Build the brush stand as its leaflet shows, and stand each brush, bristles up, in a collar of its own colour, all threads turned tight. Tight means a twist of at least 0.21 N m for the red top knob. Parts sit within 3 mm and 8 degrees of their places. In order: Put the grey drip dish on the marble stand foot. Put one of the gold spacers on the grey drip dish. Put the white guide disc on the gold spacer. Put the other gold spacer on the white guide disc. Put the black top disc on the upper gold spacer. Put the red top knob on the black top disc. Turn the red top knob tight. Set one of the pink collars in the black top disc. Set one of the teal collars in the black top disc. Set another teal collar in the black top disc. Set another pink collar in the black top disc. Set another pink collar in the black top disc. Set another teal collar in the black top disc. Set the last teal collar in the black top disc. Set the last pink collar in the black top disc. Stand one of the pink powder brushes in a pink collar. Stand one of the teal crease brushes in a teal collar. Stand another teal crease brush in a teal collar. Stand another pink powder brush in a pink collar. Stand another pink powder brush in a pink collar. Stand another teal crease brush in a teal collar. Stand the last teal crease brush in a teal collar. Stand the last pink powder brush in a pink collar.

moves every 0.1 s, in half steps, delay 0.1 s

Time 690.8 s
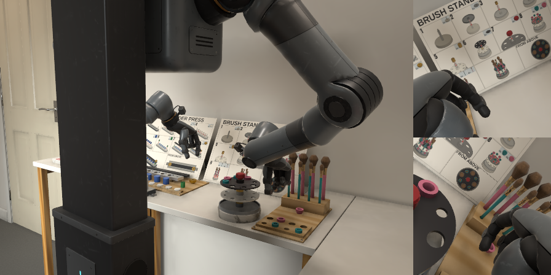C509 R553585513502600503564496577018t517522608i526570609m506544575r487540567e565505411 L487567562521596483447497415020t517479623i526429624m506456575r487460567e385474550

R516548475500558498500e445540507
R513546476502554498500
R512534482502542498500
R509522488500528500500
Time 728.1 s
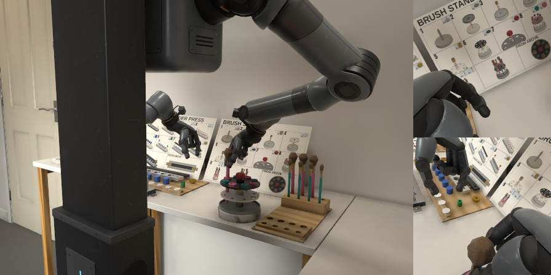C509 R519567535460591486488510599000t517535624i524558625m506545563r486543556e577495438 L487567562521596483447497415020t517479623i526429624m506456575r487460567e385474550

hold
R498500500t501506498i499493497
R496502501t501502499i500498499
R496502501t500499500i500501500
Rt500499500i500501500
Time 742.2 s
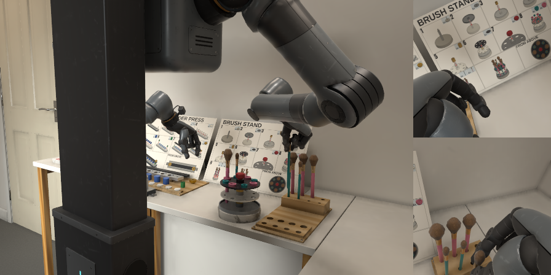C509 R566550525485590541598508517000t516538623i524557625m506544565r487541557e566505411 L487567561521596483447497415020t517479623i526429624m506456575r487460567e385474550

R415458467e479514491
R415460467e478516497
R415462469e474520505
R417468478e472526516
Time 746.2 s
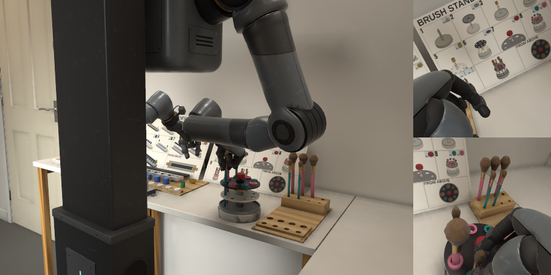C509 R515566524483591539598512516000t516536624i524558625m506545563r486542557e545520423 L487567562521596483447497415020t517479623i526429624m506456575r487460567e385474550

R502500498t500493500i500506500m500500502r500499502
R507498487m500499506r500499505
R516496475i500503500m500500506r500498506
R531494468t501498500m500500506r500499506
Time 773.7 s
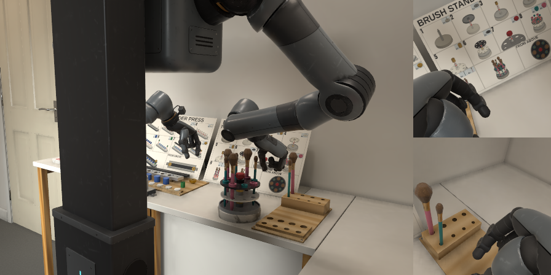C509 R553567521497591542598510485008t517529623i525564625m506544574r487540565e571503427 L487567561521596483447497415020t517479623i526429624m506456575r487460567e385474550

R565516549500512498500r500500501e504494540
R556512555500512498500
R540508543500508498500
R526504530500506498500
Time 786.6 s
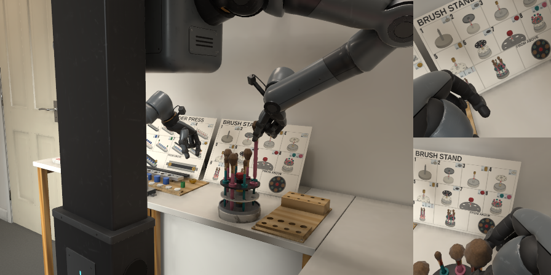C509 R539542519453585525561511578001t516534623i524557625m506545563r487542557e588468413 L487567562521596483447497415020t517479623i526429624m506456575r487460567e385474550

hold
R500504500498500502500
R500508502495500503500
R500514502495500503500
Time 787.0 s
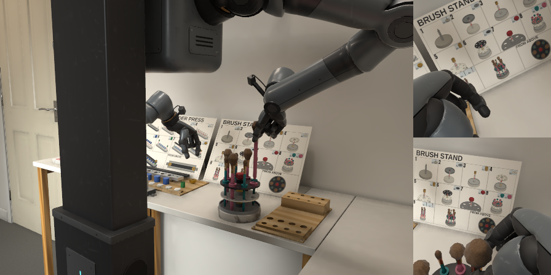C509 R539542519453585524561512578001t516534623i524557625m506545563r487542557e588468413 L487567562521596483447497415020t517479623i526429624m506456575r487460567e385474550

R500518502496500501500
R500524500
R500530500
R498540500
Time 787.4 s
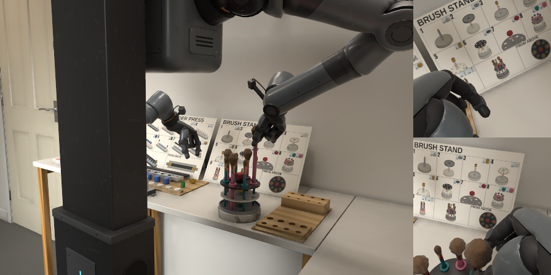C509 R539546520452585521561515578001t516534623i524557625m506545563r487542557e588470415 L487567562521596483447497415020t517479623i526429624m506456575r487460567e385474550

R498548500
R500548498
R502540500e491524504
R500540500e492522507
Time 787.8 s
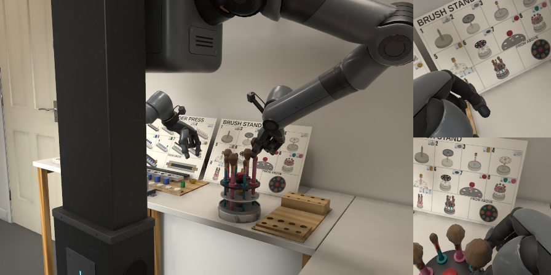C509 R539556520452585521561515578001t516534623i524557625m506545563r487542557e586477415 L487567562521596483447497415020t517479623i526429624m506456575r487460567e385474550

R500544498e489526504
R500538498t504508498r500501499e489524502
R500528500
R500516500
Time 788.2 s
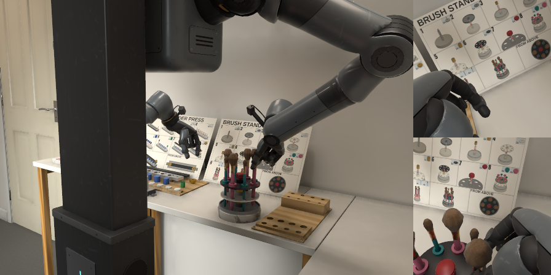C509 R539565520452585521560515578001t516534623i524557625m506545563r486542557e584482417 L487567562521596483447497415020t517479623i526429624m506456575r487460567e385474550

hold
hold
hold
R502500498t501504499i500495498
R505502497t499500500i500499500
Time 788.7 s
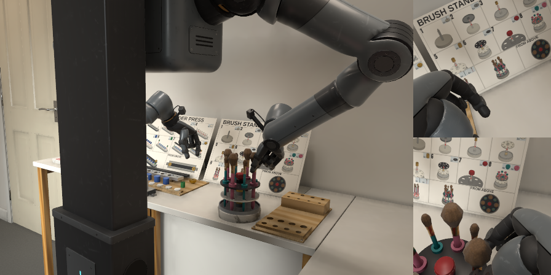C509 R539567520452585521561515578001t517534624i524557625m506545563r486543556e583484417 L487567562521596483447497415020t517479623i526429624m506456575r487460567e385474550

Rt500499500i500501500
Rt500499500i500502500
Rt501498500i500502500
R502500498t500497500i500503500
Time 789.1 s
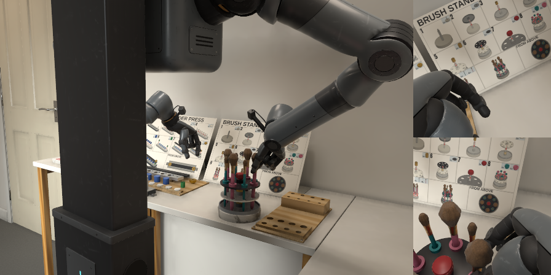C509 R539567519452585521561515578003t516532624i524558626m506545563r486543556e583484416 L487567562521596483447497415020t517479623i526429624m506456575r487460567e385474550

R513498495t501494500i501508500m500499504r500498504
R529494488t500496500i501506500m500498507r500499505
R547484479t500498500m500499508r500499505
R563474473m500500507r500499506
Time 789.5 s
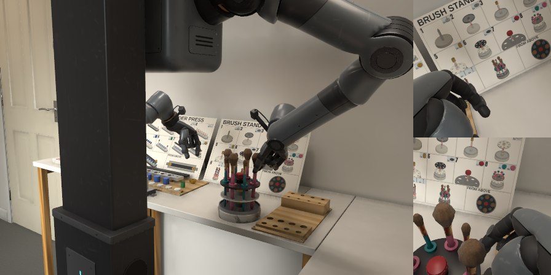C509 R542567518452585521561515578011t517527624i525565625m506544566r487542559e584482415 L487567562521596483447497415020t517479623i526429624m506456575r487460567e385474550

R570466470t500495500i501505500m500501505r500499505
R567462472t500489500i501511500r500499504
R554468479m500500502
R538478486r500500501
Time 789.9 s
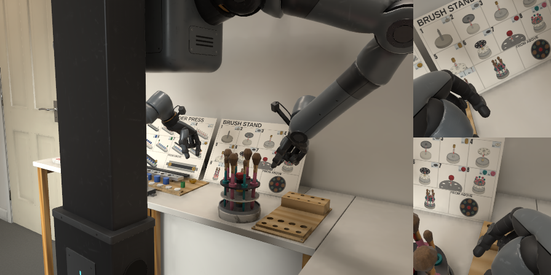C509 R555561513452585522561515578015t517525624i525568626m506544573r487541565e586470407 L487567562521596483447497415020t517479623i526429624m506456575r487460567e385474550

R518490494r500500501e505476497
hold
R500500500
hold
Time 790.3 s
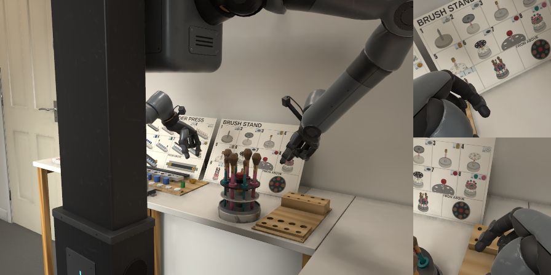C509 R562557510452585521561515578028t517516624i526577626m506544575r487540566e587464406 L487567562521596483447497415020t517479623i526429624m506456575r487460567e385474550

hold
hold
hold
hold
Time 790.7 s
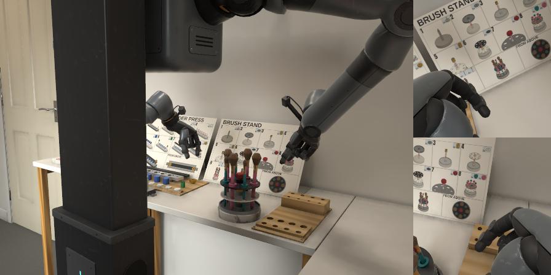C509 R562557510452585521561515578028t517516624i526577626m506544575r487540567e587464406 L487567562521596483447497415020t517479623i526429624m506456575r487460567e385474550

hold
hold
hold
hold
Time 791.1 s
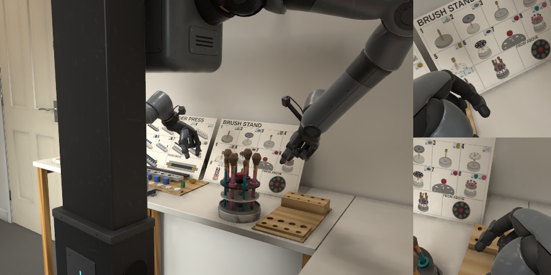C509 R562557510452585521561515578028t517516624i526577626m506544575r487540567e587464406 L487567562521596483447497415020t517479623i526429624m506456575r487460567e385474550

done
